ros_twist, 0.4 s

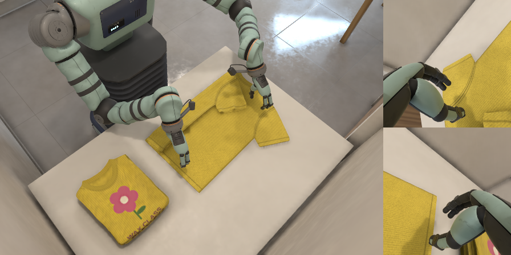R 566 -149 82, 0 0 -100, 91 -42 0, 45, tips 13 11 105, 18 68 105, 3 68 105. L 595 198 81, 0 1 -100, -100 7 0, 45, tips 13 -11 105, 17 -68 105, 3 -68 105. Base. Camera 861 -428 996, -33 36 -87, 69 73 4

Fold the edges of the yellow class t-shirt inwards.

right_twist: {linear: {x: 0.000, y: 0.000, z: -0.003}, angular: {x: 0.00, y: 0.00, z: 0.00}}
right_gripper: {position: 0.045}
right_thumb: {thumb_x: 0.000, thumb_y: 0.000, thumb_z: 0.000}
right_index: {index_x: 0.000, index_y: 0.000, index_z: 0.000}
right_middle: {middle_x: 0.000, middle_y: 0.000, middle_z: 0.000}
left_twist: {linear: {x: 0.000, y: -0.001, z: -0.003}, angular: {x: 0.00, y: 0.00, z: 0.00}}
left_gripper: {position: 0.045}
left_thumb: {thumb_x: 0.000, thumb_y: 0.000, thumb_z: 0.000}
left_index: {index_x: 0.000, index_y: 0.000, index_z: 0.000}
left_middle: {middle_x: 0.000, middle_y: 0.000, middle_z: 0.000}
cmd_vel: {linear: {x: 0.000, y: 0.000}, angular: {z: 0.000}}
